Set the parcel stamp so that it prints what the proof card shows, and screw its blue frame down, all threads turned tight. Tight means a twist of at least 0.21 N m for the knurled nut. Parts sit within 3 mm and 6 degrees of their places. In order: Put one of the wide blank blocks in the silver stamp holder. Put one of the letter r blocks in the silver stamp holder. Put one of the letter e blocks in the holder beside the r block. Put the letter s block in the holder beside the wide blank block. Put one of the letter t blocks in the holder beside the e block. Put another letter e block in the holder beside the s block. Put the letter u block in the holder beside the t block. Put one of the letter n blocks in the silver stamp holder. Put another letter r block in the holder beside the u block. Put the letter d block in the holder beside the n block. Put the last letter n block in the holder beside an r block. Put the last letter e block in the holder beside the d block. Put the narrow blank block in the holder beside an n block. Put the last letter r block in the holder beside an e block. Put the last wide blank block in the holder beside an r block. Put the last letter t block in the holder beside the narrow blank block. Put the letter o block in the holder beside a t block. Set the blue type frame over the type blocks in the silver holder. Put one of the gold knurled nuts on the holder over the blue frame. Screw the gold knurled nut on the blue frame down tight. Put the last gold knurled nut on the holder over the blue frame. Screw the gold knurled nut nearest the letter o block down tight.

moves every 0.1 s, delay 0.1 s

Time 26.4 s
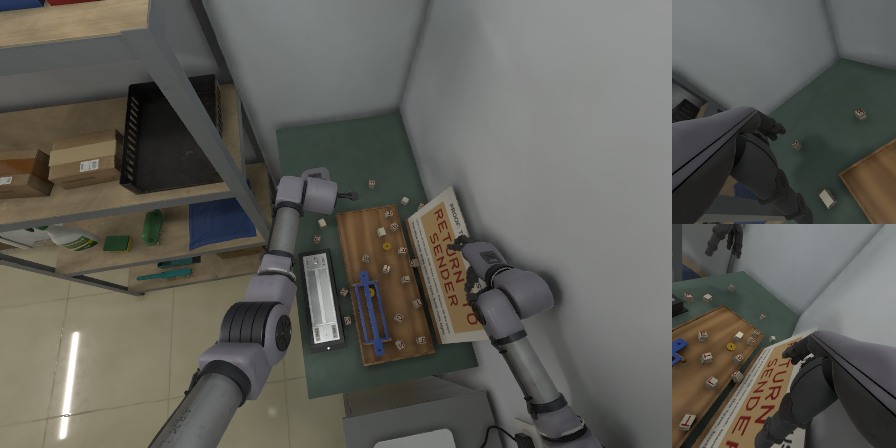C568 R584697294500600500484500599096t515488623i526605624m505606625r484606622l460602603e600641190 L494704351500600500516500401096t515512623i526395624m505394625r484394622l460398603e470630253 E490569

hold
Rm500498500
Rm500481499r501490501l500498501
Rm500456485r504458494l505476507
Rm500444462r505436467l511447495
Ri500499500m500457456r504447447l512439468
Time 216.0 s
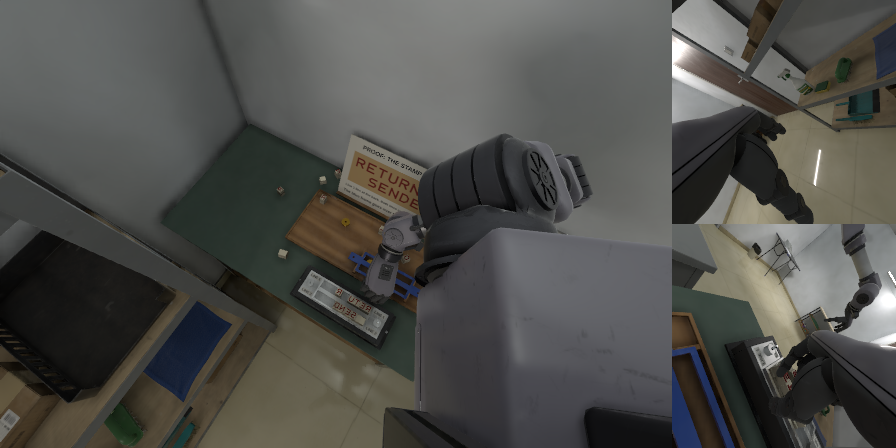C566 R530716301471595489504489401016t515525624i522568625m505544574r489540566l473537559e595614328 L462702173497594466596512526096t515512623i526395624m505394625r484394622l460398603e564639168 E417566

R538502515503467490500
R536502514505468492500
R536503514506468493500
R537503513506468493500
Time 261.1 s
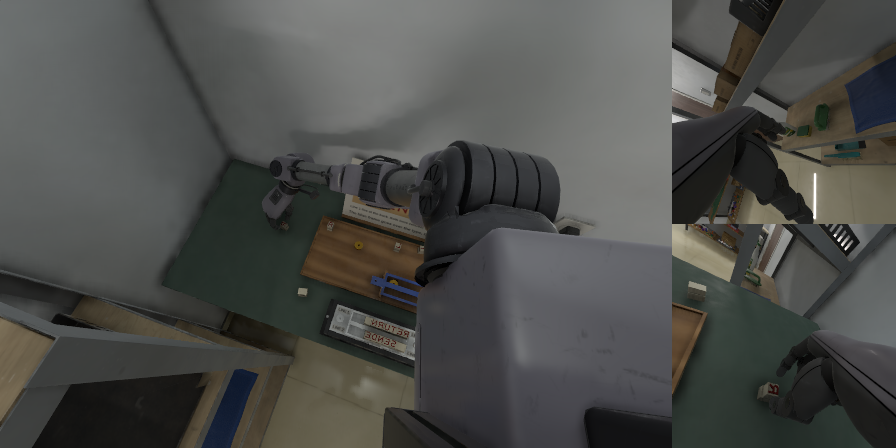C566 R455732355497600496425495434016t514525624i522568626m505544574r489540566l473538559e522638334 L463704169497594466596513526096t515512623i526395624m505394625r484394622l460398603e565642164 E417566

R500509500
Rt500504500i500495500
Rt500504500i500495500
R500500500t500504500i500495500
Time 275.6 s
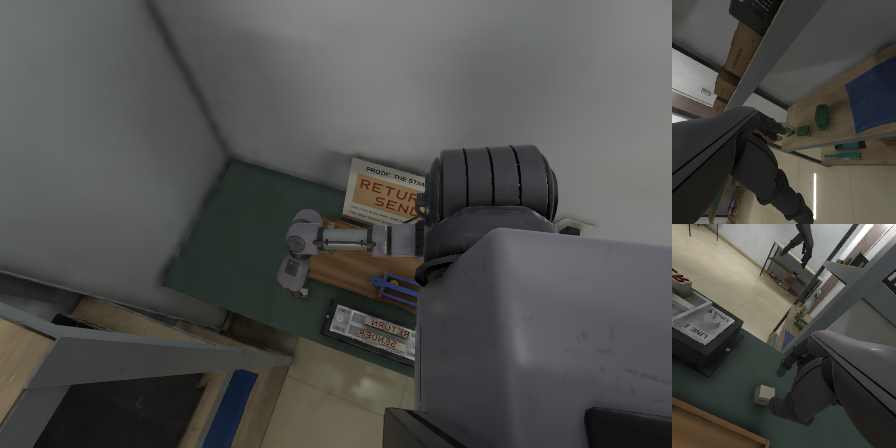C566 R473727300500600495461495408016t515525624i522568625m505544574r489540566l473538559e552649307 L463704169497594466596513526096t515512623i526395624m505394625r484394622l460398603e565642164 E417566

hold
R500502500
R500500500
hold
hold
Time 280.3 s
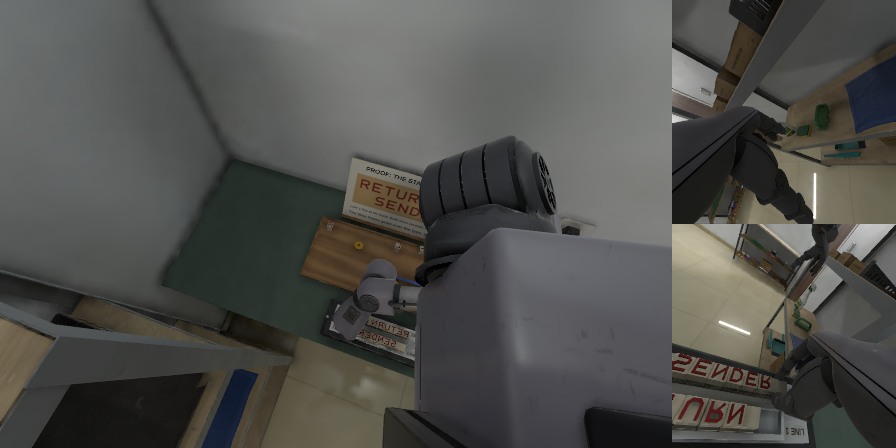C566 R512724269500600497438498422006t514531624i522559625m505545563r488543556l472540550e589634272 L463704169497594466596512526096t515512623i526395624m505394625r484394622l460398603e565642164 E417566

hold
Rt503509498i499490497
Rt501503499i500497499
Rt500499500i500501500
hold
Rt500499500i500501500
hold
Rt500498500i500502500
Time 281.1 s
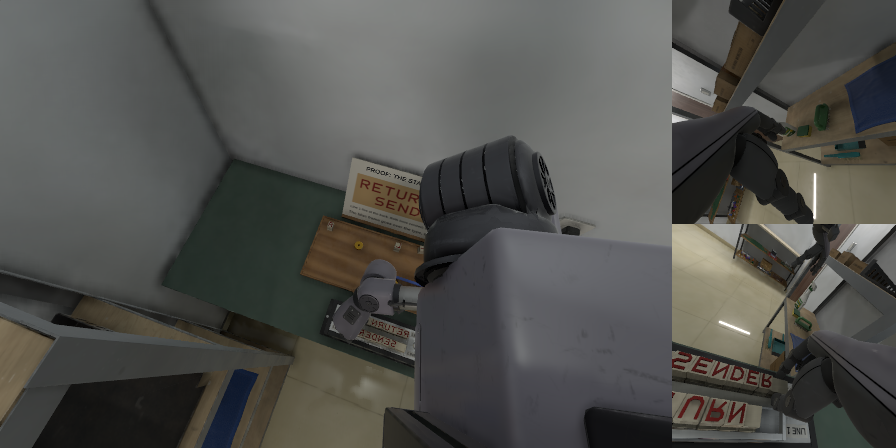C566 R512724270500600497438498422010t514529624i522562626m505545563r488543556l472540550e589634272 L463704169497594466596512526096t515512623i526395624m505394625r484394622l460398603e565642164 E417566

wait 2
Ri500502500m500499504r500499504l500499503
R500499500t501500500m500499506r500498506l501497505
R500495500i500502500r500497507l501498506
R500489500t501498500i500503500m500500506r500499505l500498505
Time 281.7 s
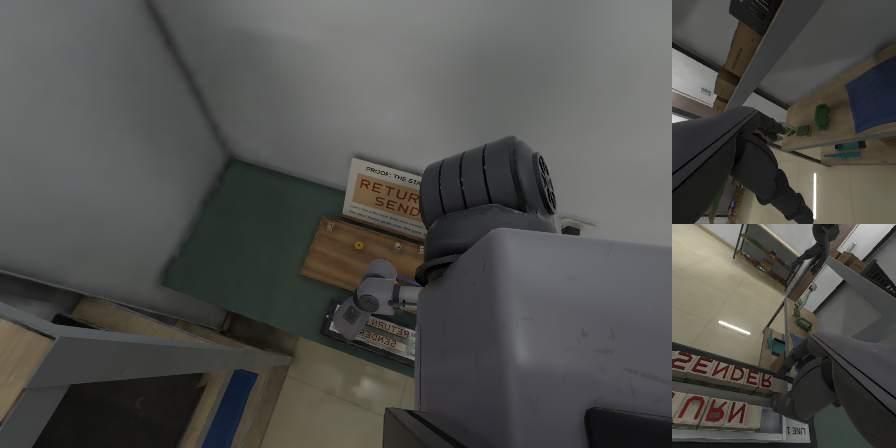C566 R512724270500600497438498422011t515528624i522564625m505544567r488541560l473538554e589634272 L463704169497594466596512526096t515512623i526395624m505394625r484394622l460398603e565642164 E417566

R500481500t500497500i500504500m500500506r500500504l500500504
R500476500
R500479500r500500502l500500502
R500485500m500500501
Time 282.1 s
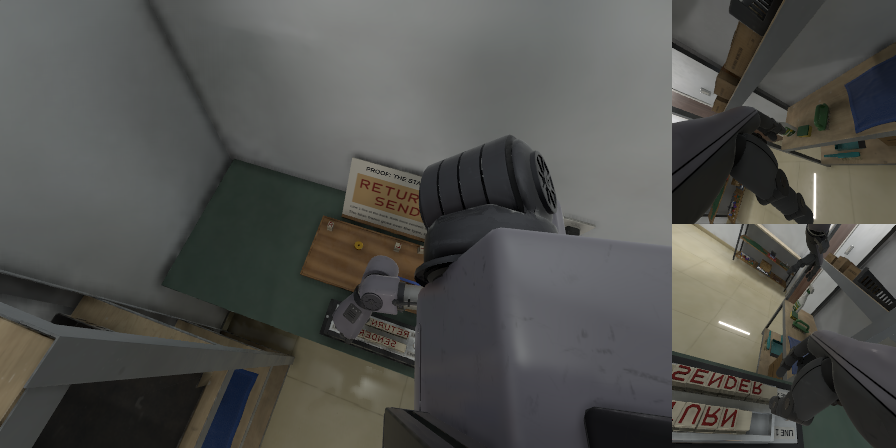C566 R512715270500600497438498422016t515525624i522568625m505544574r489540565l473538559e592630269 L463704169497594466596512526096t515512623i526395624m505394625r484394622l460398603e565642164 E417566

R500493500
R500498500
hold
hold
B498503499
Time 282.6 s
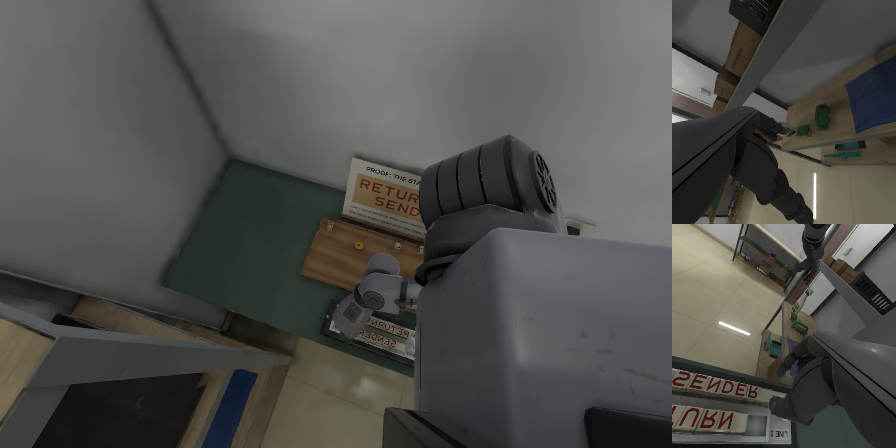C566 R512713270500600497438498422016t515525624i522568626m505544574r489540566l473537560e593630269 L463704169497594466596512526096t515512623i526395624m505394625r484394622l460398603e565642164 E417566

B494510495
B489521490
B484533484
B480542480
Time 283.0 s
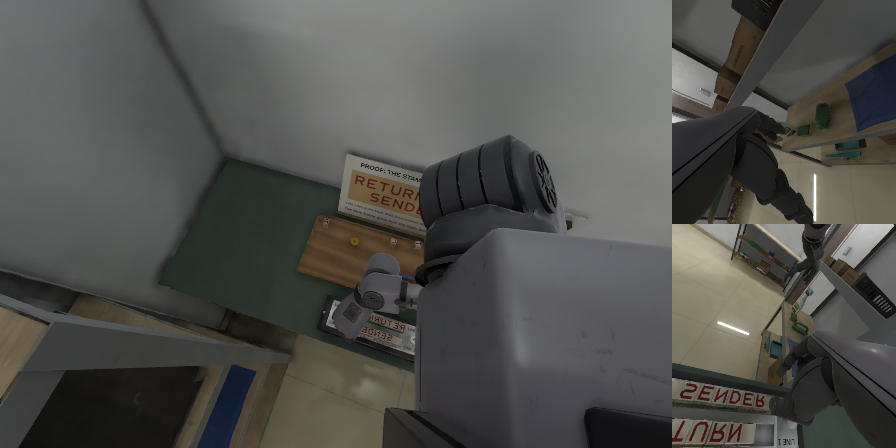C566 R515712268500600497437498423016t515525624i522568626m505544574r489540566l473537560e596629266 L465703168496594466596512524096t515512623i526395624m505394625r484394622l460398603e566641162 E417566

B476550476
B473555474
B472558472
B472557472
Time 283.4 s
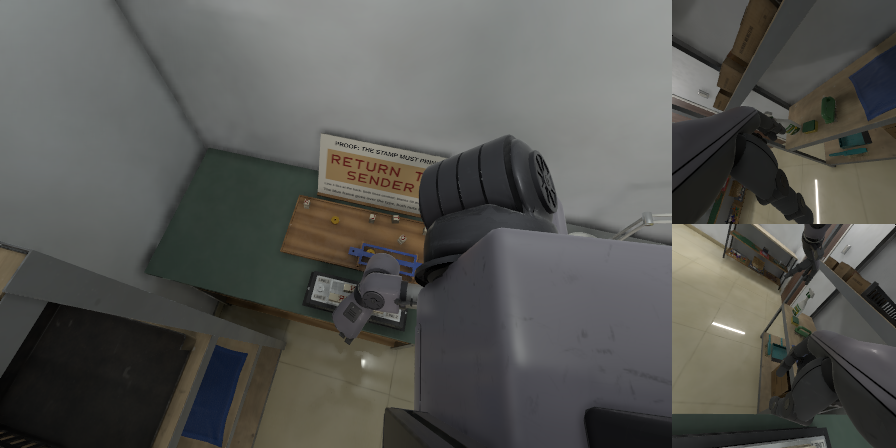C566 R514712265500600497437497423016t515525624i522568626m505544574r489540566l473537560e593629267 L464703165496594466596512524096t515512623i526395624m505394625r484394622l460398603e565641163 E417566

B473556473
B475550476
B479544479
B482536482
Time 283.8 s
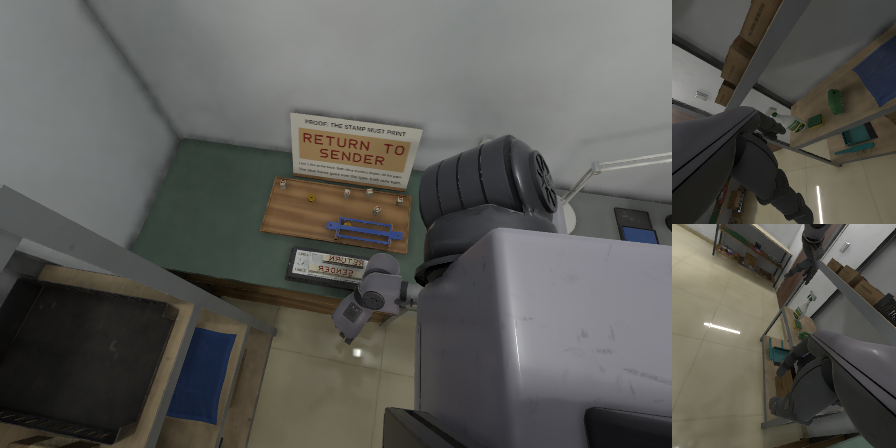C566 R514712271500600497437497423016t515525624i522568626m505544574r489540566l473537560e593629272 L464704171496594466596512524096t515512623i526395624m505394625r484394622l460398603e565641168 E417566

B487526487
B493515493
hold
hold
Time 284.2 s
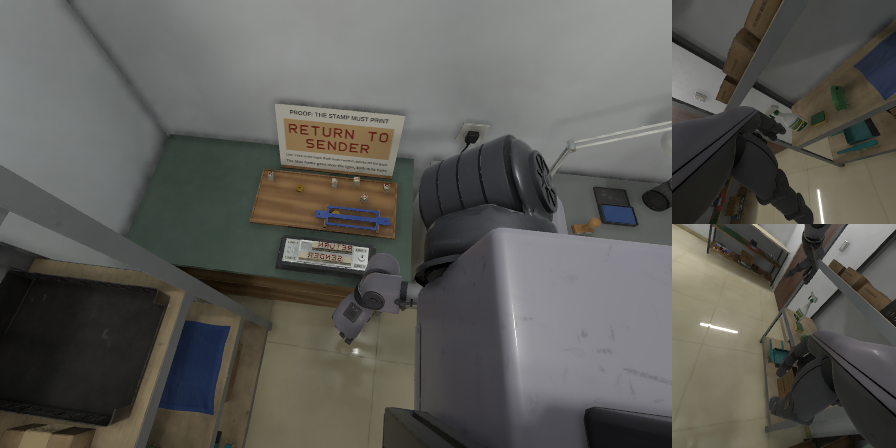C566 R515714268500600497438498421016t515525624i522568626m505544574r489540566l473537560e596631268 L467705167497594466596512526096t515512623i526395624m505394625r484394622l460398603e569643163 E417566

hold
hold
hold
hold
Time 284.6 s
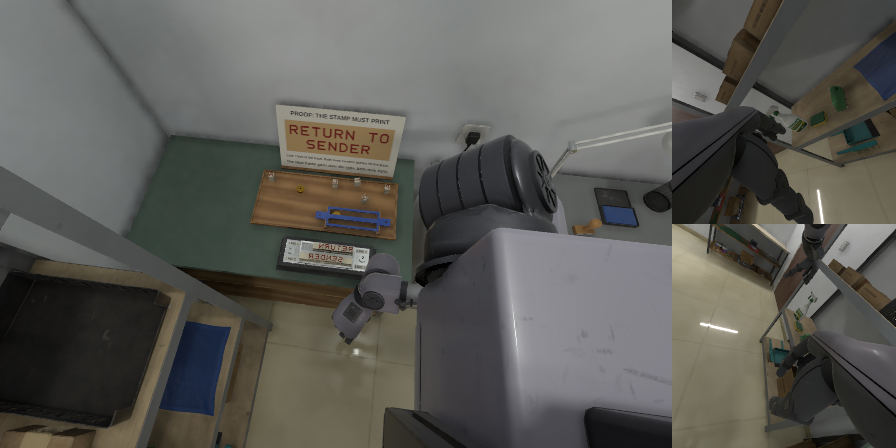C566 R515714268500600497438498421016t515525624i522568626m505544574r489540566l473537560e596631268 L467705167497594466596512526096t515512623i526395624m505394625r484394622l460398603e569643163 E417566

hold
B498499501
B491496504
B481492509
B469486515
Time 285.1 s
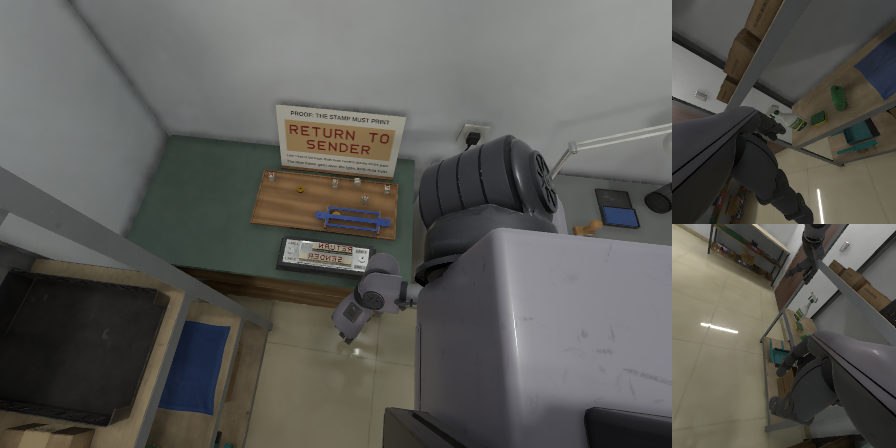C566 R516714268499600497439497421016t515525624i522568626m505544574r489540566l473537560e596631268 L468705167497594466596513527096t515512623i526395624m505394625r484394622l460398603e569643163 E417566

B458481521
B450478525
B445476527
B441474528
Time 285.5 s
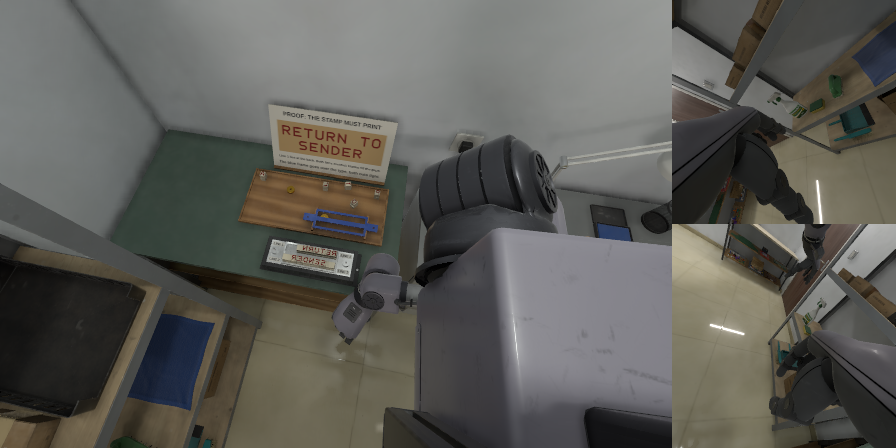C566 R519719272500600497439498420016t515525624i522568626m505544574r489540566l473537560e600636273 L473710171498594466595512528096t515512623i526395624m505394625r484394622l460398603e574648168 E417566

B440473529
B444475527
B448477525
B454479522
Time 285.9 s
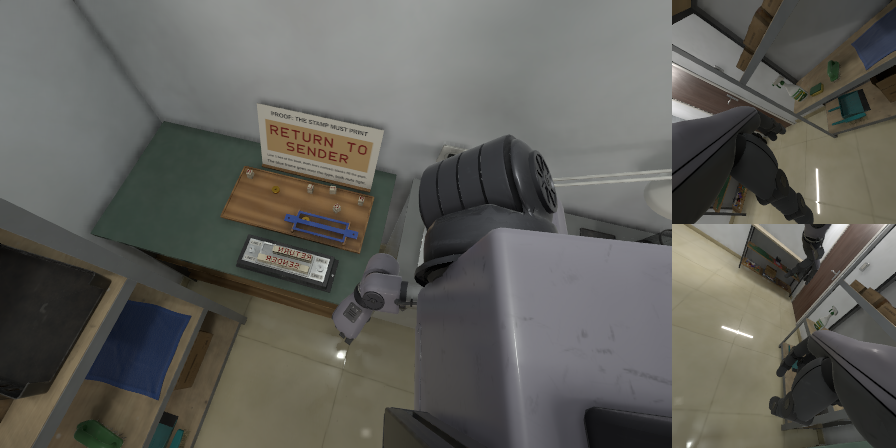C566 R516715273500600497438498421016t515525624i522568626m505544574r489540566l473537560e594632271 L468707172497594466596512526096t515512623i526395624m505394625r484394622l460398603e566644167 E417566

B462483519
B473488514
B485494508
hold
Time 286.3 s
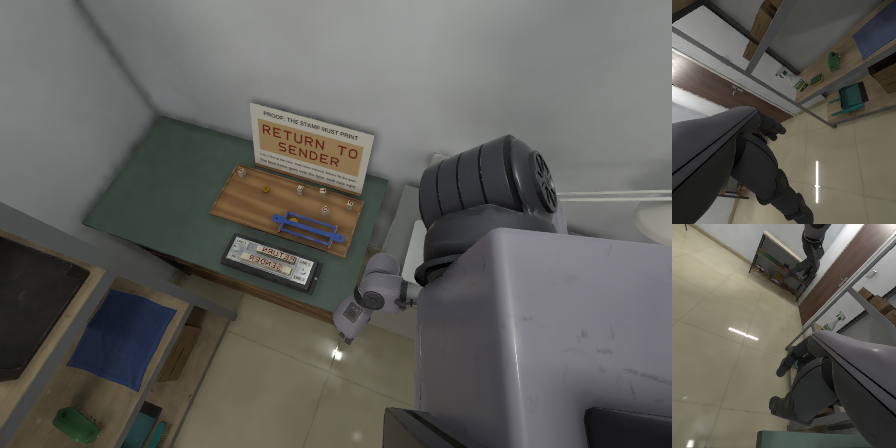C566 R514718269500600497437498422016t515525624i522568626m505544574r489540566l473537560e593635267 L465709169497594466596512525096t515512623i526395624m505394625r484394622l460398603e565647163 E417566

hold
hold
hold
hold
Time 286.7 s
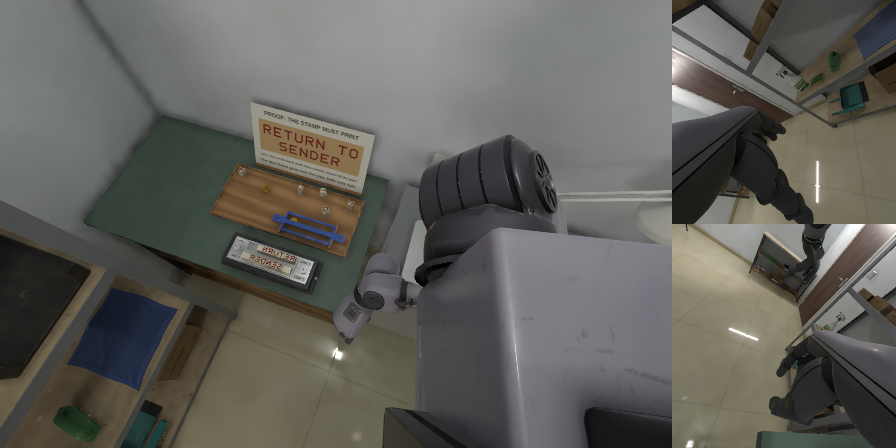C566 R513718269500600497437498422016t515525624i522568626m505544574r489540566l473537560e594635267 L463709169496594466596512525096t515512623i526395624m505394625r484394622l460398603e565647163 E417566

hold
R498492501
R495485503500502500500
R482486509500507500500
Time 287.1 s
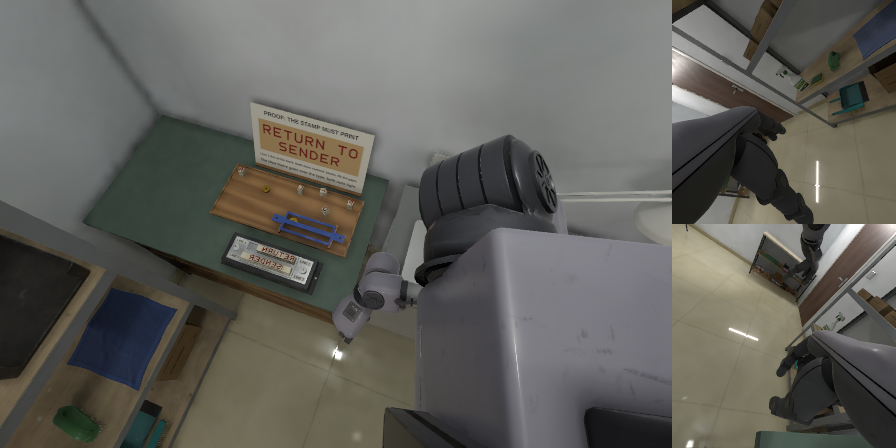C566 R512716269499600497437497423016t515525624i522568626m505544574r489540566l473537560e594635267 L463709169496594466596512525096t515512623i526395624m505394625r484394622l460398603e565647163 E417566

R468492515500511500500
R455496522500515500500
R448499526500518500500
R444500529500520501500
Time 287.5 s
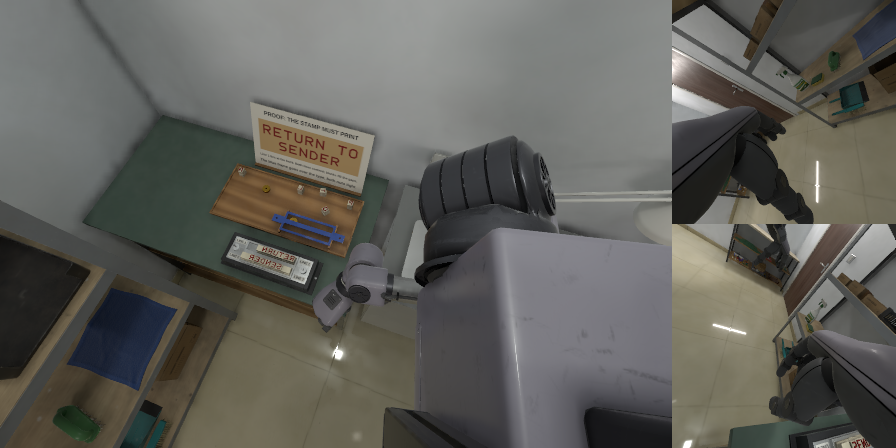C566 R497713277499600497423498436016t515525624i522568626m505544574r489540566l473537560e589640271 L463709168496594466596512525096t515512623i526395624m505394625r484394622l460398603e565647163 E417566

R446500530500520501500
R449500536500521501500
R457501543500521501500
R469503551501521501500
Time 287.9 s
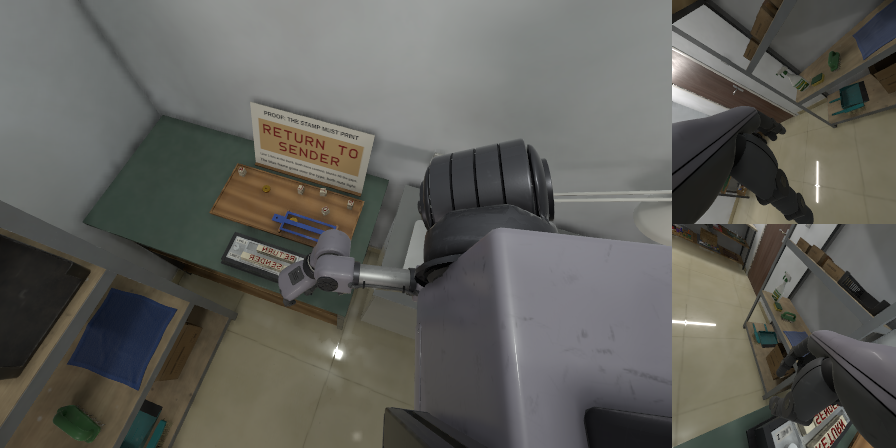C566 R472713294498600497406497466016t515525624i522568626m505544574r489540566l473537560e572651285 L463709168496594466596513525096t515512623i526395624m505394625r484394622l460398603e565647163 E417566

R481504557501520500500
R495505560501518500500
R506506562501516501500
R516506560501514501500
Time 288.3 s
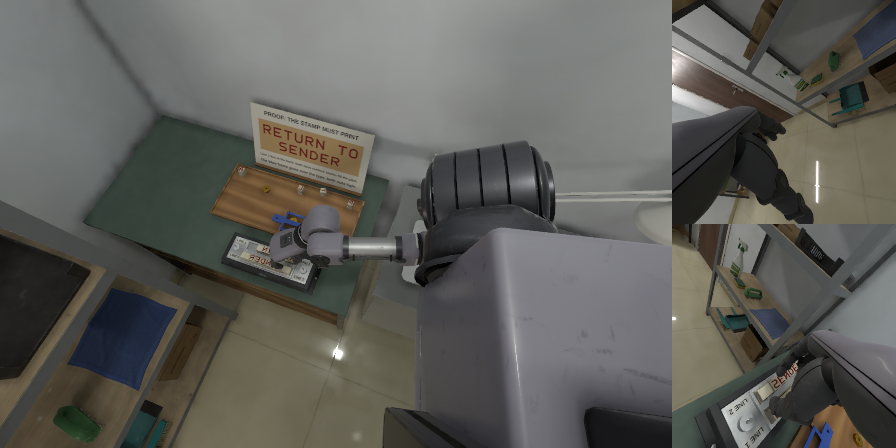C566 R468715320497600498400496492016t515525624i522568626m505544574r489540566l473537560e571649307 L463709169496594467596512525096t515512623i526395624m505394625r484394622l460398603e565647163 E417566

R521506559500512500500
R523506559500512500500
R522506559501512500500
R522507557501512500500
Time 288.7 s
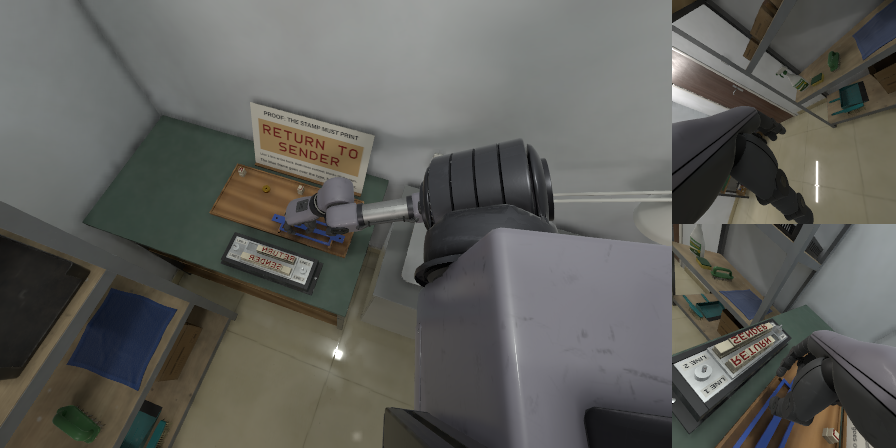C566 R477717345496600498401496511016t515525624i522568626m505544574r489540566l473537560e576637328 L463709169497594467596512525096t515512623i526395624m505394625r484394622l460398603e565647163 E417566

R522507559501512501500
R521506558501511501500
R522506559501512500500
R520507555501511500500
